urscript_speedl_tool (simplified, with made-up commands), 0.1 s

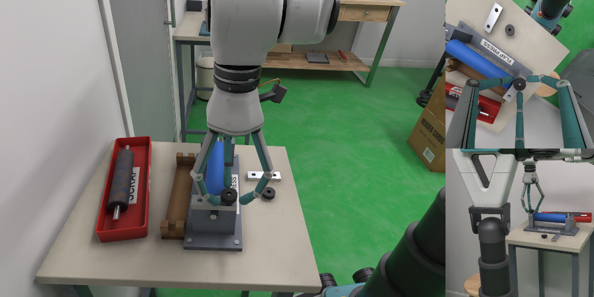R 23 355 340, 0 100 0, 8 0 -100, 38, tips 0 -25 199, 22 12 200, -22 13 199. Camera 468, 2 60 80, 100 -3 0

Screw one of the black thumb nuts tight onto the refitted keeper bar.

speedl(in_tool([-0.003, -0.004, -0.001, 0.02, -0.02, -2.13]), a=5)
rq_move(199)
set_thumb([0.000, 0.000, 0.000])
set_index([0.000, 0.000, 0.000])
set_middle([0.000, 0.000, 0.000])
